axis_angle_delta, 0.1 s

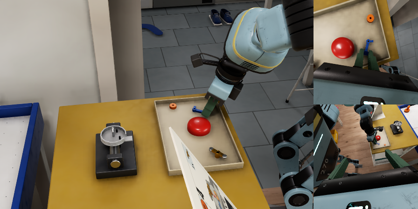R 382 -39 1194, -16 74 -65, 97 23 2, 110. L 408 234 872, 32 -10 -94, -30 -95 0, 13. Base. Camera 451 1025 1488, 9 -79 -61, -99 -10 -1

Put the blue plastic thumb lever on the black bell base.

left position: 0.0 0.0 1.0; gripper: 0.9
